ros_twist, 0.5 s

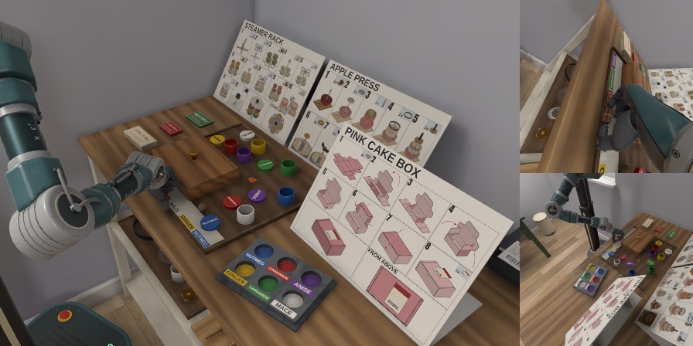R 317 -272 5, 23 -19 -95, 64 77 0, 23, tips 17 20 107, 17 73 107, 6 44 74, -10 40 66, -21 39 60. Base. Camera -353 -976 812, 68 42 -60, 53 -85 1

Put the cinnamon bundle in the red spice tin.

twist: {linear: {x: 0.000, y: 0.000, z: 0.000}, angular: {x: 0.00, y: 0.00, z: 0.00}}
gripper: {position: 0.013}
thumb: {thumb_x: 0.002, thumb_y: 0.012, thumb_z: 0.000}
index: {index_x: 0.003, index_y: -0.018, index_z: -0.001}
middle: {middle_x: 0.000, middle_y: 0.000, middle_z: 0.000}
ring: {ring_x: 0.000, ring_y: 0.000, ring_z: 0.000}
little: {little_x: 0.000, little_y: 0.000, little_z: 0.000}
cmd_vel: {linear: {x: 0.000, y: 0.000}, angular: {z: 0.000}}
